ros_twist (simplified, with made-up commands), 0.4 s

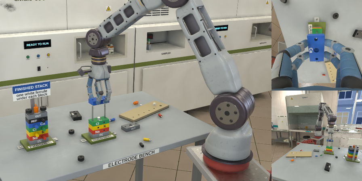R 677 -376 176, -1 0 -100, 34 -94 -1, 34, tips 18 -26 146, 18 24 147, -18 24 146, -18 -26 146. Base. Camera 900 1036 699, -24 -91 -32, -97 25 3

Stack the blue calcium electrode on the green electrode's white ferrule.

twist: {linear: {x: -0.001, y: -0.006, z: -0.025}, angular: {x: 0.02, y: 0.00, z: -0.04}}
gripper: {position: 0.019}
thumb: {thumb_x: 0.000, thumb_y: 0.000, thumb_z: 0.000}
index: {index_x: 0.000, index_y: 0.000, index_z: 0.000}
middle: {middle_x: 0.000, middle_y: 0.000, middle_z: 0.000}
ring: {ring_x: 0.000, ring_y: 0.000, ring_z: 0.000}
cmd_vel: {linear: {x: 0.000, y: 0.000}, angular: {z: 0.000}}
